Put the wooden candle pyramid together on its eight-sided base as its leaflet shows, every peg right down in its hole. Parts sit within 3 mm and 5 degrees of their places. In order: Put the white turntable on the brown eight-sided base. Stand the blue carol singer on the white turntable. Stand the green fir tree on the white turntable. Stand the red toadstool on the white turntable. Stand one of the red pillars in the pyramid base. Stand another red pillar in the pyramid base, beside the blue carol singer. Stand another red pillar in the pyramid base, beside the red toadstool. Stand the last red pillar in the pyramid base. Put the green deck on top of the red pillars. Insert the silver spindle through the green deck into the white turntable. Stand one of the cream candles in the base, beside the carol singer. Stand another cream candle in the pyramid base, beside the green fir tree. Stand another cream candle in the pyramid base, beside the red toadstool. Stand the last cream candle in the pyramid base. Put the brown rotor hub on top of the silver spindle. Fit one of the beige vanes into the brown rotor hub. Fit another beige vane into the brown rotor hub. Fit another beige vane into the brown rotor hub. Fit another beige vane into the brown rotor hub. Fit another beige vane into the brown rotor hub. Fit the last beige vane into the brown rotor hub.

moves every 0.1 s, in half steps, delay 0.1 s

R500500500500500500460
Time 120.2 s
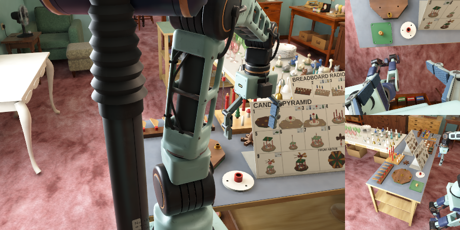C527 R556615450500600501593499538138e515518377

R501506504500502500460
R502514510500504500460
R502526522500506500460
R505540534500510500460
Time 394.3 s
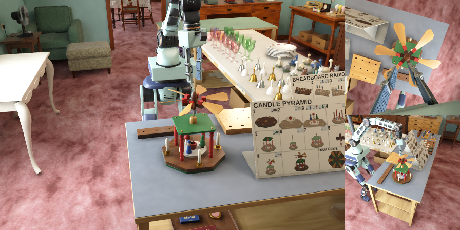C527 R520607554505600495424500434044e509541645

R479476568507500506500
R485484550506500504500
R490494526
hold
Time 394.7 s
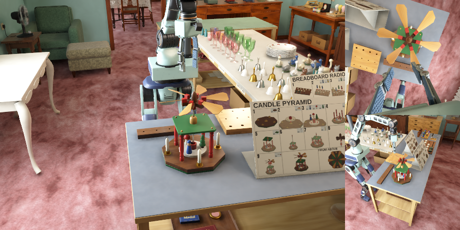C527 R516602569501600499424500435060e507532657

hold
hold
R501504488499500498476
R504508474497500497500
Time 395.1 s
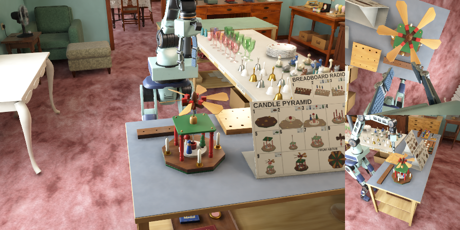C527 R515601570500600500424500435060e507531657

R509516455494500496500
R510522439490500493500
R513530425489500490500
R512534418486500489500
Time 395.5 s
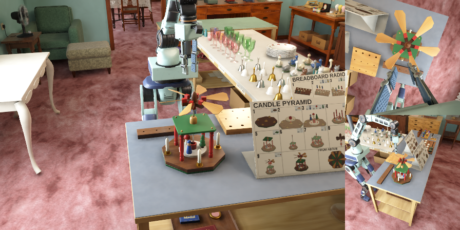C527 R517604561504600496424500434036e508536651

R512534427487500490500
R509530446490500493500
R505522467494500496500
R504516483
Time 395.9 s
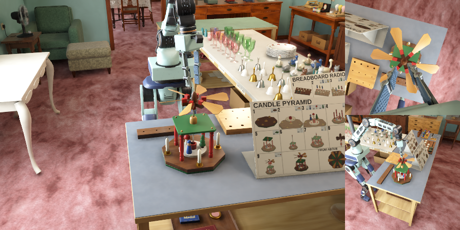C527 R519611546510599488425500434036e507544641

R502506495
hold
hold
hold
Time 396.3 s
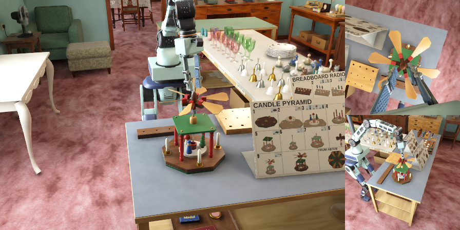C527 R520614544511599487425500434036e507545640

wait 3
R500510500
R500520500
R500530500
R500534500
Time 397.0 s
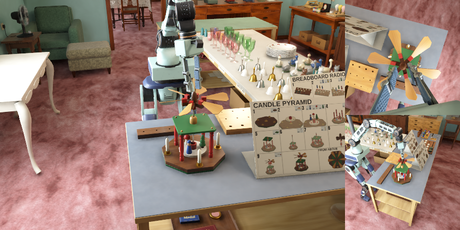C527 R520616543511598487425500434036e507545640

R500526500498500501500
R500516500
hold
hold
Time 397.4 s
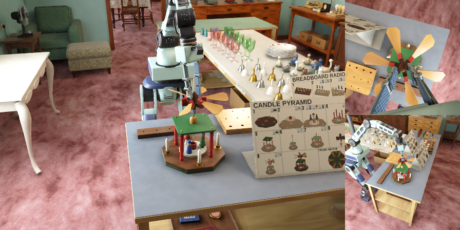C527 R520621543511598486425499434036e507545640

R500500500500500500479
hold
hold
hold
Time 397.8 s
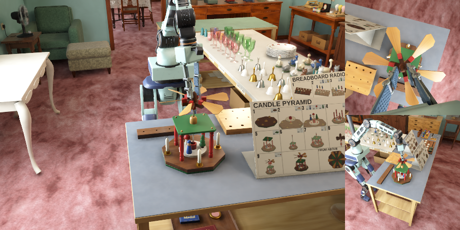C527 R520621543511598486425499434024e507545640

hold
hold
hold
R498500501500502500490
R496500502
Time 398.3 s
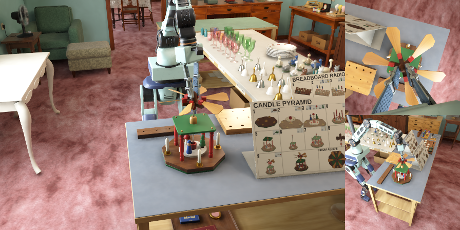C527 R520621543511598486425499434021e507545640

R496500502
hold
hold
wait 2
R500500500500500500519
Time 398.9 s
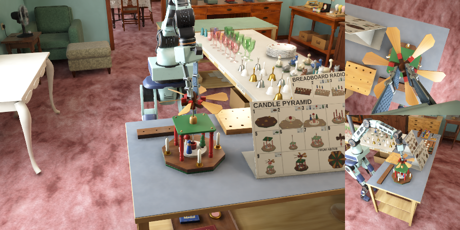C527 R519621544511598486424499435020e507544641

hold
hold
hold
hold
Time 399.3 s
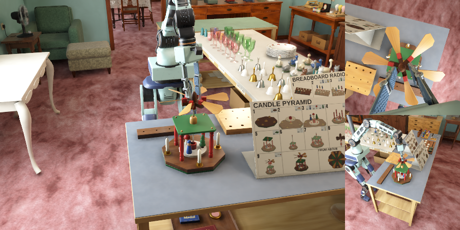C527 R519621544511598486424499435040e507544641

hold
R500494500
R500484500
R499472498
R500460500
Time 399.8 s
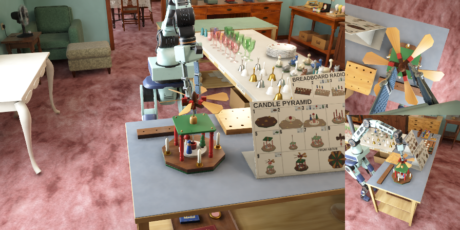C527 R519620544511598486424499435040e507544641

R499456512502500499500
R496456535505500502500
R492460556508500508520
R489464575511500510500
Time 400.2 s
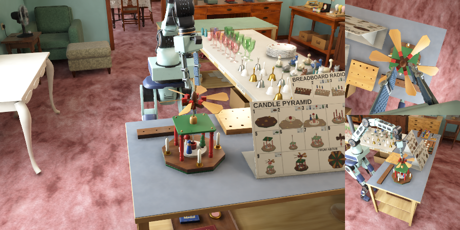C527 R519611547510599488424500435040e506542643

R489468579513500510500e511468545
R488472573515500509500
R491480560512500508500
R492486547509500505500
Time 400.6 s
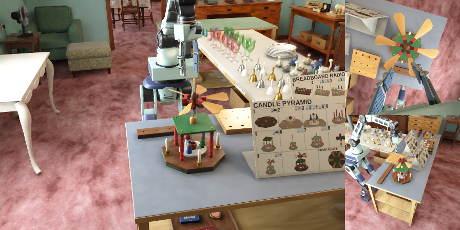C527 R516604563504600496424500435060e508534653

R496490530506500504500
R499496512
hold
hold
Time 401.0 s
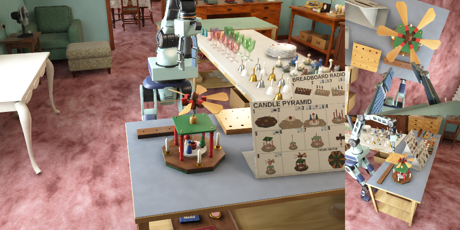C527 R515601570501600499424500435060e508532658

hold
hold
R500500500
hold
